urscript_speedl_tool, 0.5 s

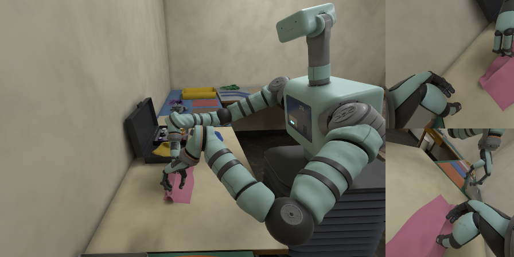R -85 481 738, 0 100 0, -7 0 -100, 38, tips 12 14 104, 18 64 105, 3 65 105. L -76 426 545, 0 100 0, 100 0 -1, 22, tips 13 -22 104, 18 -56 105, 3 -57 106. Base. Camera 548, -2 38 93, 100 4 0

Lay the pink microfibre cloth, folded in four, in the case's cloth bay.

speedl(in_tool([0.005, 0.017, 0.095, 0.00, 0.00, -0.08]), a=5) # right
rq_move(135) # right
set_thumb([0.000, 0.000, 0.000]) # right
set_index([0.000, 0.000, 0.000]) # right
set_middle([0.000, 0.000, 0.000]) # right
speedl(in_tool([-0.001, 0.000, 0.000, 0.00, 0.00, 0.00]), a=5) # left
rq_move(185) # left
set_thumb([0.000, 0.000, 0.000]) # left
set_index([0.000, 0.000, 0.000]) # left
set_middle([0.000, 0.000, 0.000]) # left
set_base([0.000, 0.000, 0.000])
